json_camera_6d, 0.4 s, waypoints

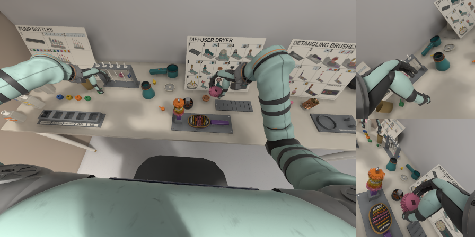R 152 -115 482, -18 53 83, -39 -81 43, 48, tips 12 7 104, 18 67 105, 3 67 105. L -347 -158 564, 19 48 86, -17 88 -45, 61, tips 13 -3 105, 18 -76 105, 3 -76 105. Base. Camera 629, 0 -46 -89
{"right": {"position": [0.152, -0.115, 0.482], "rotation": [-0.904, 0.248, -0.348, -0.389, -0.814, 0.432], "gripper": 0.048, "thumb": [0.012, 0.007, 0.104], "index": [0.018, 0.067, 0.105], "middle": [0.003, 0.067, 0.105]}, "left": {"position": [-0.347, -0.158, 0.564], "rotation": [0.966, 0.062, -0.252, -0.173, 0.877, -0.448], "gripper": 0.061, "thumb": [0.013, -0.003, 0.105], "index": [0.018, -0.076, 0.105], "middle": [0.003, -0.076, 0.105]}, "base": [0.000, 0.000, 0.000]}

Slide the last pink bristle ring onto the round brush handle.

{"right": {"position": [0.032, -0.102, 0.475], "rotation": [-0.737, 0.477, -0.478, -0.659, -0.664, 0.353], "gripper": 0.033, "thumb": [0.013, 0.028, 0.101], "index": [0.018, 0.054, 0.103], "middle": [0.004, 0.058, 0.103]}, "left": {"position": [-0.347, -0.158, 0.564], "rotation": [0.966, 0.062, -0.252, -0.173, 0.877, -0.448], "gripper": 0.061, "thumb": [0.013, -0.003, 0.105], "index": [0.018, -0.076, 0.105], "middle": [0.003, -0.075, 0.105]}, "base": [0.000, 0.000, 0.000]}
